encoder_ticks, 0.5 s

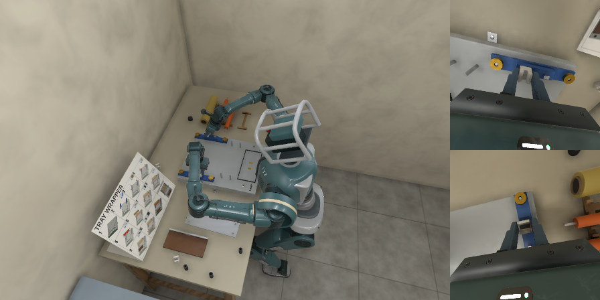R joints 92 64 -91 113 -110 73 52, 514 -286 88, 46 0 -89, -1 -100 0, 28. L joints 96 12 -92 85 -85 90 -18, 469 -5 90, 2 -1 -100, 100 0 2, 27. Torso joints 285. Base. Camera 64 760 1334, 20 -59 -78, -97 -26 -5
3100,2775,1017,3329,800,2880,2642,28,3145,2190,1006,3013,1085,3069,1846,27,285,0,0,2048

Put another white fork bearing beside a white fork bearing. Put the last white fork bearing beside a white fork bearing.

3106,2773,1023,3328,806,2888,2639,31,3149,2190,1010,3013,1089,3073,1845,33,286,0,0,2048
